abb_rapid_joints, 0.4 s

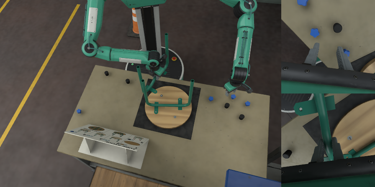R joints 56 18 -91 95 -123 82 -58, 475 4 123, -1 0 -100, 66 75 0, 19. L joints 60 48 -82 65 78 -68 42, 650 447 118, -1 -1 -100, 41 -91 0, 42. Torso joints 773. Base. Camera 1319 -6 1431, -49 -7 -87, 7 99 -12
T_ROB_R: MoveAbsJ [56.5,18.0,-91.3,95.2,-123.0,81.7,-58.5], vmax, fine, tool0;
T_ROB_R: g_MoveTo 18.6;
T_ROB_L: MoveAbsJ [59.8,48.0,-82.1,65.1,78.0,-68.4,42.2], vmax, fine, tool0;
T_ROB_L: g_MoveTo 41.5;
Set_torso [773.2];
Set_base [0.0,0.0,0.0];

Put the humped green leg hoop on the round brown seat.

T_ROB_R: MoveAbsJ [58.8,10.3,-92.4,87.4,-120.7,80.8,-68.9], vmax, fine, tool0;
T_ROB_R: g_MoveTo 8.8;
T_ROB_L: MoveAbsJ [59.8,48.1,-82.1,65.1,78.0,-68.4,42.3], vmax, fine, tool0;
Set_base [0.0,-0.1,0.0];
